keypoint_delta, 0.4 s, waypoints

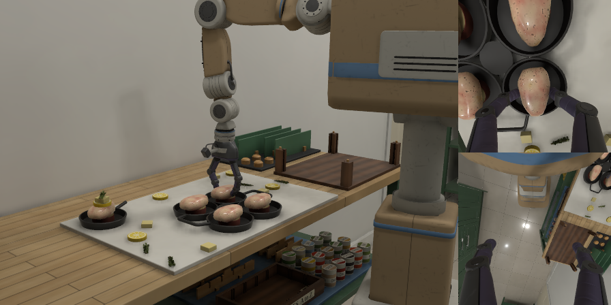R 565 8 1549, 0 100 0, -90 0 43, 126, tips 0 -74 146, 0 74 147. L -12 490 1534, 0 100 0, -75 0 66, 45, tips 0 31 146, 0 -31 147. Base. Camera 544, 0 24 97, 100 0 0

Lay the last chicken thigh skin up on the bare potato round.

R500500500500500500500500500 L501482504490501508507501490t500508500i500492500 B500500500
